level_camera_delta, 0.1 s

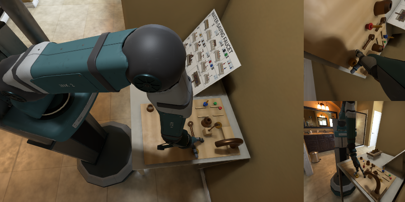R 215 710 89, 44 57 -69, 48 51 72, 0, tips 55 104 74, 21 67 125, 2 154 101. Base. Camera 772, 2 88 47, 100 -2 0

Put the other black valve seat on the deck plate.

R486500497500501501500t500500501i500501500m502499500 B500500500
